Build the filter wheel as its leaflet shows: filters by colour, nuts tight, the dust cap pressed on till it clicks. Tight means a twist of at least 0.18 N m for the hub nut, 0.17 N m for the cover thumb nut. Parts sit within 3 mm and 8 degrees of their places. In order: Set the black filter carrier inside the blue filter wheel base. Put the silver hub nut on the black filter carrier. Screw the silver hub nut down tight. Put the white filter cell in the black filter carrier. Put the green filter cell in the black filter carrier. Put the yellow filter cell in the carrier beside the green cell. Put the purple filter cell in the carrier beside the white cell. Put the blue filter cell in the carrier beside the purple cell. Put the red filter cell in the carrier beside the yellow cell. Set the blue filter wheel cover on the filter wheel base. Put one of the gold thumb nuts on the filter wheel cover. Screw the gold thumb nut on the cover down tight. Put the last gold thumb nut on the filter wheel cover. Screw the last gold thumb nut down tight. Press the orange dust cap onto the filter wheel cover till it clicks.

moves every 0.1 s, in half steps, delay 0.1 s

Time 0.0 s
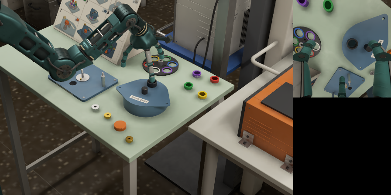C538 R499748618508600500430505428148t500416653i573542653m427542653e429724582

hold
B505500500
B517500500
B533500500
B547500500
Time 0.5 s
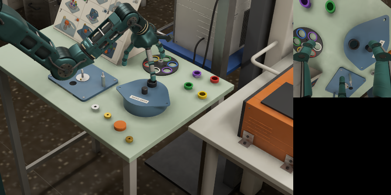C538 R502747622508600501430506428148t500416653i573542653m427542653e433724587

B555500500
B555500501
B548500501
B536500500
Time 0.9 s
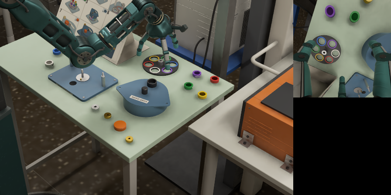C538 R516749642507600500431505428148t500416653i573542653m427542653e446724605

B520500500
hold
hold
hold
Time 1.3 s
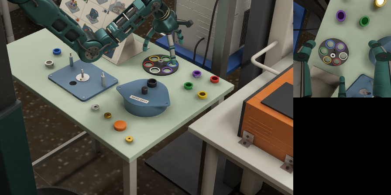C538 R518748645508600500431505428148t500416653i573542653m427542653e448724610

hold
hold
hold
hold
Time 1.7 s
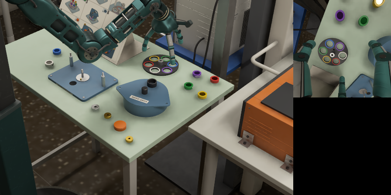C538 R518748646508600500431505428148t500416653i573542653m427542653e448724609

hold
R497500500500492500500t500503500i497498500m503498500
R499502504499484502500t500509500i493496500m507496500
R500506507499478502500t500512500i490494500m510494500
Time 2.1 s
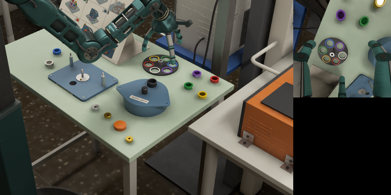C538 R518748646507600500435505424144t500420653i569540653m431540653e449723609

R498506509499472502500t500510500i491495500m509495500
R496506509497468500500t500507500i491495500m509495500
R496504509497466500500t500505500i491495500m509495500
R496506509499468502500t500505500i491495500m509495500
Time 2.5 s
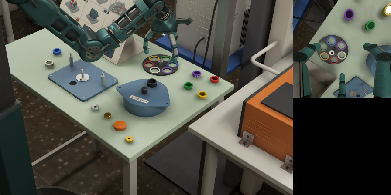C538 R517749647507600500453503412118t500431653i558533653m442533653e450722609

R498506509499468502500t500506500i491495500m509495500
R498506509499468502500t500507500i490494500m510495500
R497504510499468502500t500508500i490494500m510494500
R496504509498468503500t500508500i490494500m510494500
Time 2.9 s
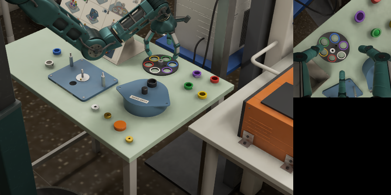C538 R516750650506600500474502403095t500440653i546527653m454527653e453720610

R496506509498468503500t500508500i490494500m510494500
R498506509499468502500t500508500i490494500m510494500
R498506509499468502500t500508500i489494500m511494500
R498506509499468502500t500510500i489494500m511494500
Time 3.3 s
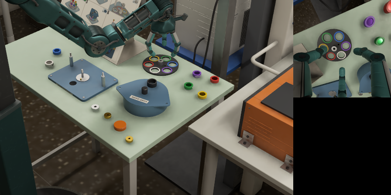C538 R516752651504600500498500400070t500450653i534520653m466520653e456718611

R496506509499468502500t500512500i489494500m511494500
R496506509500468503500t500512500i495497500m505497500
R496506509500466503500t500513500i495497500m505497500
R497508508499466502500t500513500i496498500m504498500
